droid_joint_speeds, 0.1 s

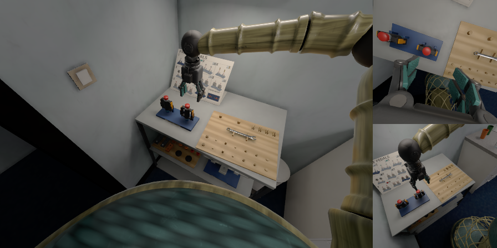R joints 113 15 74 100 111 78 -87, 667 131 255, 0 -1 -100, -24 -97 1, 79. Torso joints 660. Camera 124 19 684, 63 16 -76, 25 -97 0

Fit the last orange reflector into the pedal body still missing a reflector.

[0.04, 0.03, 0.05, 0.04, 0.08, 0.05, 0.00, 0.29, 0.001]
